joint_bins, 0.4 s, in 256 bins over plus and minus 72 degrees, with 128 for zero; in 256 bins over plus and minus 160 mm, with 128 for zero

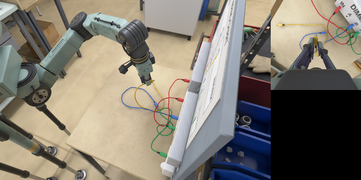R joints -38 112 68 97 -104 -105 -70, 711 -117 164, 20 3 -98, 10 -99 -1, 11. Torso joints 617. Base. Camera 569 -545 716, 12 58 -81, 96 -26 -4

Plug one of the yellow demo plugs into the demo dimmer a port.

146 117 134 109 137 136 193 1 129 128 128 128
